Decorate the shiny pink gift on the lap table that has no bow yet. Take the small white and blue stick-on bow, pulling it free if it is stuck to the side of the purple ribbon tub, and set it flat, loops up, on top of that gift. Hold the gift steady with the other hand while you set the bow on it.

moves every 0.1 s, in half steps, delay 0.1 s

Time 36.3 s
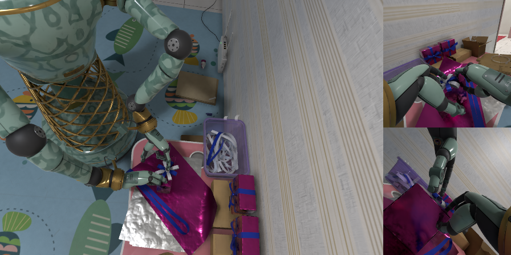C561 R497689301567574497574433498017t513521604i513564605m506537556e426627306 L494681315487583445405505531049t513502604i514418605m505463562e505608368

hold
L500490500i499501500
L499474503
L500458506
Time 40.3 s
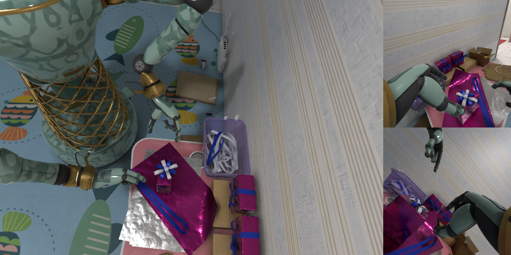C561 R481673298567574497574433497028t513511604i513568605m505537562e417608291 L499655327486583445405505531049t513502604i513419605m505463562e514586384

hold
hold
hold
hold
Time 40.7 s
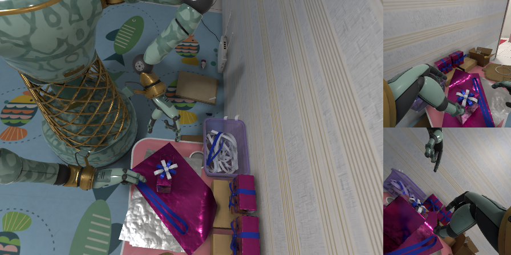C561 R481673298567574497574433497028t513511604i513568605m505537562e417608291 L499655327486583445405505531049t513502604i513419605m505463562e514586384

done
